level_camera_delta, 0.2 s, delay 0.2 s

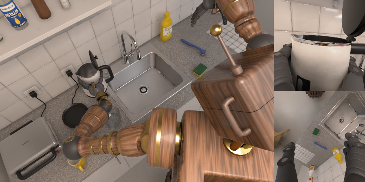R 291 674 793, 0 100 0, -99 0 15, 126, tips 0 -75 145, 23 74 147, 0 74 147, -23 74 147. L -368 967 724, -46 -12 88, 88 0 47, 122, tips 0 73 145, 23 -63 147, 0 -66 147, -23 -74 146. Camera 2133, -7 85 52, 100 8 0

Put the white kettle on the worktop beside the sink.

R501498498500500500500 L611491520501527499485t500472507i500524502m500527503r500517506
